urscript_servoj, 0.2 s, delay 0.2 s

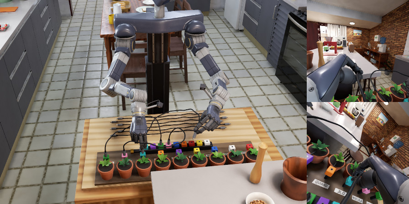R joints 18 65 -52 60 22 -61 34, 739 -154 142, 23 1 -97, 97 -6 23, 0, tips 16 38 124, 23 49 125, 7 54 126, -10 42 58, -22 41 52. L joints 19 64 -42 51 76 -31 6, 778 83 252, 38 -72 -59, -88 -9 -46, 0, tips 15 -38 126, 23 -49 125, 6 -56 126, -10 -42 59, -21 -41 54. Torso joints 626. Base. Camera 1816 -194 1125, -82 7 -56, 9 100 -2
servoj([0.3121, 1.1276, -0.9100, 1.0390, 0.3830, -1.0642, 0.5996]) # right
rq_move(255) # right
set_thumb([0.016, 0.038, 0.124]) # right
set_index([0.023, 0.049, 0.125]) # right
set_middle([0.007, 0.054, 0.126]) # right
set_ring([-0.010, 0.042, 0.058]) # right
set_little([-0.022, 0.041, 0.052]) # right
servoj([0.3366, 1.1212, -0.7396, 0.8925, 1.3203, -0.5375, 0.1076]) # left
rq_move(255) # left
set_thumb([0.015, -0.038, 0.126]) # left
set_index([0.023, -0.049, 0.125]) # left
set_middle([0.006, -0.056, 0.126]) # left
set_ring([-0.010, -0.042, 0.059]) # left
set_little([-0.021, -0.041, 0.054]) # left
set_torso([0.626])
set_base([0.000, 0.000, 0.0000])

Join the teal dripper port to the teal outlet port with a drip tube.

servoj([0.3031, 1.1178, -0.9124, 1.0065, 0.3806, -1.0396, 0.5962]) # right
set_thumb([0.016, 0.047, 0.121]) # right
set_index([0.022, 0.046, 0.124]) # right
set_middle([0.006, 0.046, 0.123]) # right
set_ring([-0.010, 0.043, 0.056]) # right
set_little([-0.021, 0.041, 0.051]) # right
servoj([0.3328, 1.1244, -0.7382, 0.8844, 1.3242, -0.5372, 0.1028]) # left
set_thumb([0.016, -0.049, 0.123]) # left
set_index([0.022, -0.048, 0.124]) # left
set_middle([0.006, -0.050, 0.123]) # left
set_little([-0.021, -0.040, 0.054]) # left
